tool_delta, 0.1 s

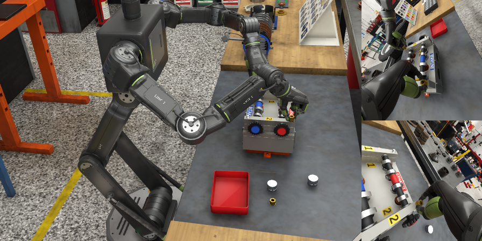R 321 859 1222, 0 100 -1, 92 0 39, 3, tips 16 34 123, 15 61 125, 7 45 63, -10 43 56, -22 42 51. L 223 859 1468, 0 100 1, -21 -1 98, 3, tips 14 -35 124, 16 -61 125, 7 -44 64, -10 -42 57, -22 -41 51. Base. Camera 1026, -4 57 82, 100 7 0

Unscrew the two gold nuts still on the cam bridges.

R500499500500501453497t501511496i503482493m500500500r500500500l500500500 L501500499501500452497t503488496i502513496m500499499r500500500l500500500 B500500500
